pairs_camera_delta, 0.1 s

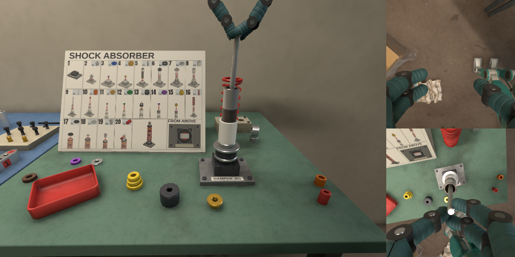R 75 -165 297, 0 91 42, 99 6 -13, 0, tips 0 -9 145, 12 9 146, -12 0 143. L -473 88 -266, 0 91 42, 70 -30 65, 60, tips 0 39 145, 12 -38 146, -12 -38 146. Base. Head -46 25. Camera 277, 0 -91 -42

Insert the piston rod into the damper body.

R: position x=+0 y=-1 z=+0 thumb thumb_x=+0 thumb_y=+5 thumb_z=-2 index index_x=+0 index_y=-7 index_z=-3 middle middle_x=+0 middle_y=-1 middle_z=+0 | L: position x=+0 y=+0 z=+0 grip=+1 thumb thumb_x=+0 thumb_y=+0 thumb_z=+0 index index_x=+0 index_y=+0 index_z=+0 middle middle_x=+0 middle_y=+0 middle_z=+0 | base forward=+0 left=+0 turn_left=+0.0
